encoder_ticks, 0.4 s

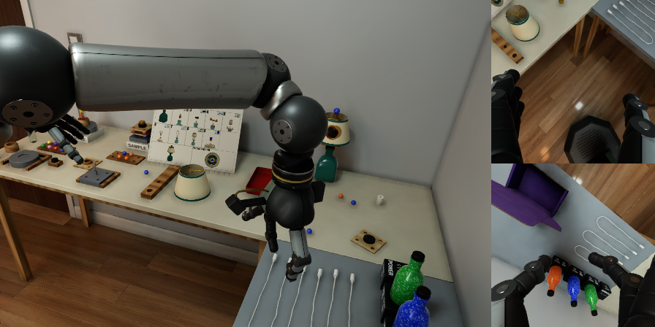R joints -33 138 -3 60 -70 56 26, 488 -657 410, 0 1 -100, 52 85 1, 47, tips 0 -38 145, 23 102 129, 0 27 146, -23 102 129. L joints 137 24 -118 126 -47 -3 -108, 514 0 383, 49 -30 -82, -52 -85 0, 126, tips 0 76 145, 23 -74 147, 0 -74 147, -23 -74 147. Torso joints 754. Base. Camera 84 -865 826, 71 51 -48, 60 -79 5
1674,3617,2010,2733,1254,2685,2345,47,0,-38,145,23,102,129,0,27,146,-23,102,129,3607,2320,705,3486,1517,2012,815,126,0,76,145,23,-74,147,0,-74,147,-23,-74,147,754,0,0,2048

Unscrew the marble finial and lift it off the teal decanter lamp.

1568,3618,1978,2602,1297,2761,2351,39,0,-31,145,23,102,128,0,26,146,-23,102,128,3608,2321,705,3488,1516,2012,815,126,0,76,145,23,-74,147,0,-74,147,-23,-74,147,754,0,0,2048
